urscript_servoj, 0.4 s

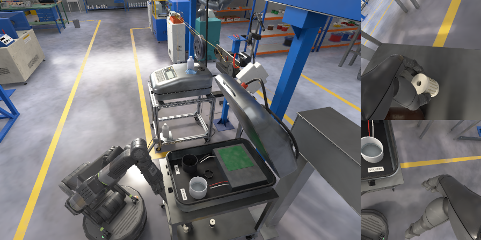R joints 170 -2 -95 39 -60 115 -135, 516 2 899, -37 0 -93, 93 0 -37, 96, tips 15 -12 123, 21 106 124, 4 106 125, -13 107 122, -28 104 102. L joints 38 12 -24 68 -3 -42 32, 604 201 70, 0 0 -100, -100 -8 0, 36, tips 15 -20 124, 24 -71 125, 7 -71 125, -9 -40 59, -21 -39 54. Torso joints 37. Camera 927 -393 1710, -41 66 -62, 85 52 -1
servoj([2.9610, -0.0275, -1.6659, 0.6731, -1.0391, 2.0077, -2.3477]) # right
rq_move(0) # right
set_thumb([0.015, -0.012, 0.123]) # right
set_index([0.021, 0.106, 0.124]) # right
set_middle([0.004, 0.106, 0.125]) # right
set_ring([-0.013, 0.107, 0.122]) # right
set_little([-0.028, 0.104, 0.102]) # right
servoj([0.6684, 0.2172, -0.4133, 1.1952, -0.0545, -0.7380, 0.5669]) # left
rq_move(160) # left
set_thumb([0.015, -0.020, 0.124]) # left
set_index([0.024, -0.071, 0.125]) # left
set_middle([0.007, -0.071, 0.125]) # left
set_ring([-0.009, -0.040, 0.059]) # left
set_little([-0.021, -0.039, 0.054]) # left
set_torso([0.037])

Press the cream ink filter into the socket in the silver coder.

servoj([2.9597, -0.0268, -1.6662, 0.6742, -1.0392, 2.0068, -2.3475]) # right
servoj([0.5055, 0.2324, -0.4311, 1.5721, -0.1082, -0.9555, 0.5884]) # left
rq_move(200) # left
set_thumb([0.019, -0.056, 0.112]) # left
set_index([0.022, -0.053, 0.120]) # left
set_middle([0.005, -0.054, 0.119]) # left
set_ring([-0.010, -0.042, 0.056]) # left
set_little([-0.021, -0.041, 0.051]) # left
